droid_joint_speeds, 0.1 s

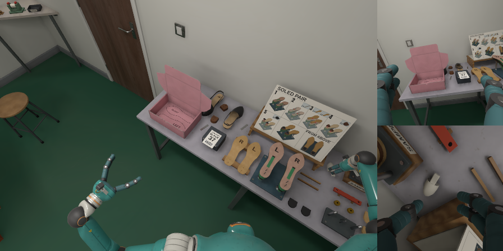R joints 77 73 -51 63 -102 82 66, 609 -512 135, 22 -12 -97, -50 84 -21, 54, tips 0 -36 145, 12 35 147, -12 35 147. L joints -6 47 88 115 -62 80 -129, 271 535 396, 93 -37 -7, -38 -90 -22, 126, tips 0 75 145, 12 -74 147, -12 -74 147. Torso joints 449. Base. Camera 28 188 1213, 53 13 -84, 22 -97 -2

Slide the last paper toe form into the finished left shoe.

[-0.23, -0.04, 0.04, -0.15, -0.06, -0.26, 1.02, 0.57, 0.000, 0.000, 0.000, 0.000, 0.000, 0.000, 0.000, 0.000, 0.000, 0.00, 0.00, 0.00, 0.00, 0.00, 0.00, 0.00, 0.00, 0.000, 0.000, 0.000, 0.000, 0.000, 0.000, 0.000, 0.000, 0.000, 0.000, 0.000, 0.000, 0.00]
